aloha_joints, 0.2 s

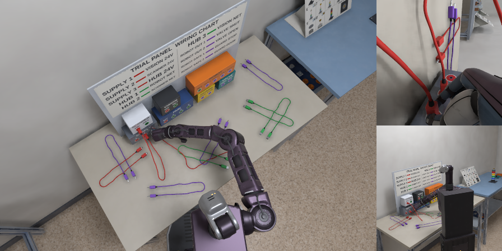R joints 89 -5 -124 66 -10 7 47, 550 227 45, 66 35 -67, -50 87 -4, 3, tips 13 27 104, 14 49 105, 5 37 54, -8 36 47, -19 35 43. Torso joints 659. Base. Camera 41 89 1322, 38 -3 -92, -9 -100 -1
[1.553, -0.092, -2.173, 1.144, -0.169, 0.114, 0.822, 0.04, 0.013, 0.027, 0.104, 0.014, 0.049, 0.105, 0.005, 0.037, 0.054, -0.008, 0.036, 0.047, -0.019, 0.035, 0.043, 0.659, 0.000, 0.000, 0.000]

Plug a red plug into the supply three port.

[1.551, -0.138, -2.192, 1.038, -0.185, 0.214, 0.806, 0.00, 0.015, 0.052, 0.093, 0.018, 0.026, 0.094, 0.005, 0.037, 0.054, -0.008, 0.036, 0.048, -0.018, 0.034, 0.044, 0.659, 0.000, 0.000, 0.000]
